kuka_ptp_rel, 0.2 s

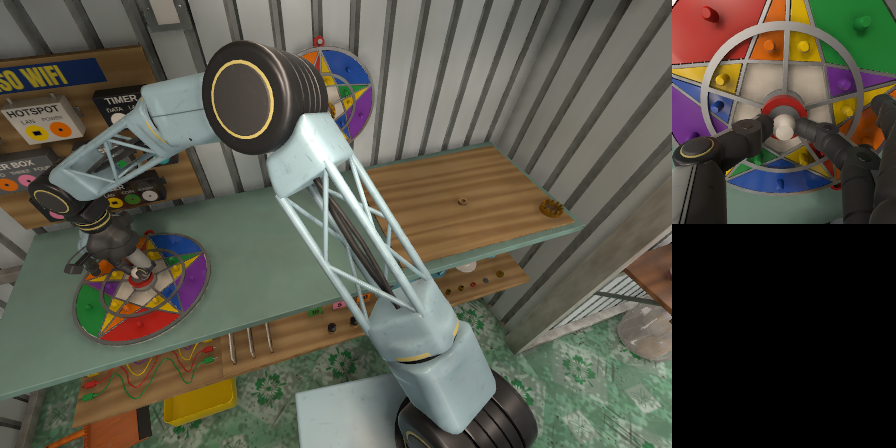R joints -27 46 38 85 -29 58 10, 534 599 61, 0 3 -100, 48 88 3, 19, tips 0 -22 175, 30 95 176, 0 20 177, -30 95 176. Torso joints 334. Base. Camera 17 189 723, 65 -13 -75, -19 -98 0

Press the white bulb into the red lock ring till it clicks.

PTP_REL {A1 -0.09, A2 0.15, A3 -0.05, A4 -0.17, A5 -0.03, A6 0.04, A7 0.00}
GRIP(19.2)
SET_thumb({thumb_x 0.0, thumb_y -15.0, thumb_z 5.0})
SET_middle({middle_x 0.0, middle_y 22.2, middle_z 8.2})
